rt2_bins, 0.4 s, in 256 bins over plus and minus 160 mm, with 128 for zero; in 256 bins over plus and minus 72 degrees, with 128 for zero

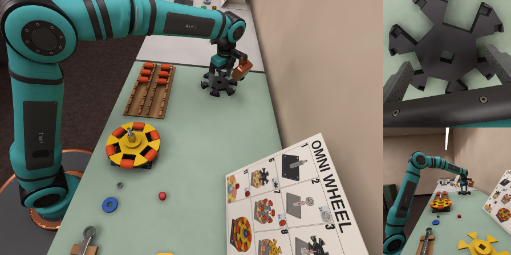R 730 435 34, 0 0 -100, 73 68 0, 104. Camera 590 -260 581, 3 60 -80, 100 2 5

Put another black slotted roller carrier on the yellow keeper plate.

0 128 128 119 128 128 128 15
